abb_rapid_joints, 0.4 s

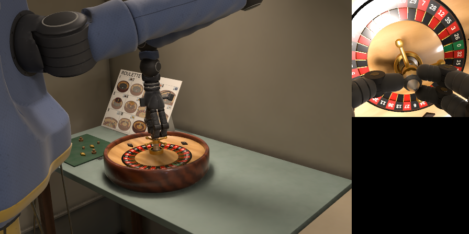R joints 109 48 -125 123 -71 3 -55, 596 -302 132, -8 -6 -99, -80 -59 10, 14, tips 0 -19 158, 15 17 160, -15 17 160. Torso joints 762. Base. Camera -903 -731 716, 93 22 -31, 22 -98 -3
MoveAbsJ [108.5,47.6,-125.1,122.7,-70.6,2.5,-55.4], vmax, fine, tool0;
g_MoveTo 13.6;
Set_thumb [0.0,-18.9,157.9];
Set_index [15.2,17.0,159.7];
Set_middle [-15.2,17.4,160.2];
Set_torso [762.1];
Set_base [0.0,0.0,0.0];

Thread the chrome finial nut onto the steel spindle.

MoveAbsJ [106.0,51.5,-121.4,122.0,-70.2,4.1,-10.9], vmax, fine, tool0;
g_MoveTo 0.0;
Set_thumb [0.0,-9.1,153.3];
Set_index [15.2,7.8,155.3];
Set_middle [-15.2,7.0,155.1];
Set_base [-0.1,0.0,0.0];
